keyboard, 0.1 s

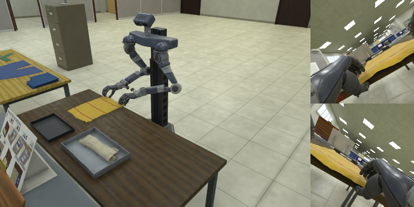R -454 981 1952, -48 64 -60, -44 -77 -47, 35, tips 15 22 124, 21 72 125, 4 71 125, -12 71 122, -27 73 109. L -302 982 1807, -58 64 -50, 44 77 46, 33, tips 15 -23 124, 21 -70 126, 4 -70 125, -12 -72 121, -27 -76 110. Base. Camera 990, -1 48 88, 100 1 0

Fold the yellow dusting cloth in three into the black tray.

R> r1 s1 x7 thumb 0 1 0 index 0 -2 0 middle 0 -2 0 ring 0 -2 0 little 0 -2 0 L> x7 thumb 0 -1 0 index 0 3 0 middle 0 2 0 ring 0 2 0 little 0 2 0
